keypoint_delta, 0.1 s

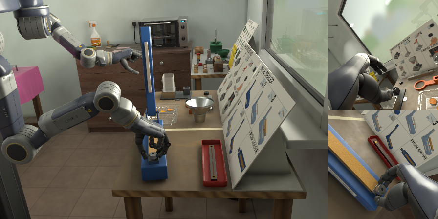R -68 470 815, -1 100 -1, 96 1 30, 27, tips 15 24 125, 24 66 125, 6 66 125, -10 42 56, -22 41 51. L -133 334 1380, 67 71 21, -68 70 -22, 47, tips 15 -16 124, 23 -77 126, 6 -78 126, -10 -40 66, -22 -39 59. Base. Camera 554, -3 37 93, 100 7 0

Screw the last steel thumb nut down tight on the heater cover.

R500499499514501483491499521t500501500i500501500m500501501r500498506l501498505 L500500500503497500497503498i500500500m500501499r500500500l501500500 B500500500
